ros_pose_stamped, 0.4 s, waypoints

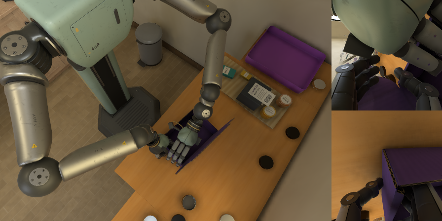R 523 -111 31, 36 18 -91, -2 98 19, 4, tips 0 -13 144, 23 10 145, 0 8 144, -23 7 143. L 576 -128 111, 13 -86 -50, -8 49 -87, 27, tips 0 23 145, 23 -22 146, 0 -22 147, -23 -22 146. Base. Camera 618 -241 957, -24 28 -93, 76 66 0
right_pose: {position: {x: 0.5232, y: -0.1114, z: 0.0307}, orientation: {x: 0.008, y: 0.978, z: 0.094, w: 0.185}}
right_gripper: {position: 0.0040}
right_thumb: {thumb_x: 0.0000, thumb_y: -0.0135, thumb_z: 0.1439}
right_index: {index_x: 0.0230, index_y: 0.0098, index_z: 0.1446}
right_middle: {middle_x: 0.0000, middle_y: 0.0083, middle_z: 0.1442}
right_ring: {ring_x: -0.0230, ring_y: 0.0068, ring_z: 0.1434}
left_pose: {position: {x: 0.5761, y: -0.1277, z: 0.1106}, orientation: {x: -0.065, y: 0.862, z: -0.501, w: 0.035}}
left_gripper: {position: 0.0273}
left_thumb: {thumb_x: 0.0000, thumb_y: 0.0234, thumb_z: 0.1445}
left_index: {index_x: 0.0230, index_y: -0.0215, index_z: 0.1464}
left_middle: {middle_x: 0.0000, middle_y: -0.0216, middle_z: 0.1466}
left_ring: {ring_x: -0.0230, ring_y: -0.0218, ring_z: 0.1464}
base: {forward: 0.0000, left: 0.0000, turn_left: 0.000}

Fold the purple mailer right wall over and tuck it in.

right_pose: {position: {x: 0.5228, y: -0.1104, z: 0.0287}, orientation: {x: 0.007, y: 0.978, z: 0.093, w: 0.185}}
right_gripper: {position: 0.0000}
right_thumb: {thumb_x: 0.0000, thumb_y: 0.0041, thumb_z: 0.1359}
right_index: {index_x: 0.0230, index_y: 0.0013, index_z: 0.1411}
right_middle: {middle_x: 0.0000, middle_y: -0.0018, middle_z: 0.1391}
right_ring: {ring_x: -0.0230, ring_y: -0.0038, ring_z: 0.1379}
left_pose: {position: {x: 0.5754, y: -0.1222, z: 0.0954}, orientation: {x: -0.067, y: 0.862, z: -0.500, w: 0.036}}
left_gripper: {position: 0.0275}
left_thumb: {thumb_x: 0.0000, thumb_y: 0.0238, thumb_z: 0.1453}
left_index: {index_x: 0.0230, index_y: -0.0218, index_z: 0.1465}
left_middle: {middle_x: 0.0000, middle_y: -0.0217, middle_z: 0.1465}
left_ring: {ring_x: -0.0230, ring_y: -0.0219, ring_z: 0.1463}
base: {forward: 0.0000, left: 0.0001, turn_left: 0.000}
